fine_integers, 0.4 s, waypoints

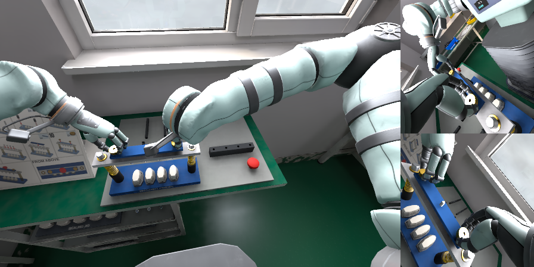R 422 4 204, 0 -1 -100, 97 25 0, 19, tips 13 24 104, 20 56 105, 6 56 105. L 422 169 204, 0 0 -100, 16 99 0, 19, tips 13 -24 104, 19 -56 105, 5 -56 105. Base. Head -9 41. Camera 150 -12 550, 64 -12 -76, -16 -99 2
42238,358,20399,19188,24858,-98,1914,1347,2419,10427,1981,5567,10483,556,5618,10498,42227,16909,20416,2592,31302,50,1908,1335,-2415,10406,1945,-5556,10508,477,-5610,10490,0,0,0,-1607,7150

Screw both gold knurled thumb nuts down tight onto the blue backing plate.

42288,340,20454,24176,20021,54,468,1433,3623,10094,1884,5108,10365,520,4970,10285,42268,16880,20457,9773,29855,-50,452,1291,-3514,10102,1875,-5042,10385,484,-5132,10296,13,-1,-1,-1605,7149
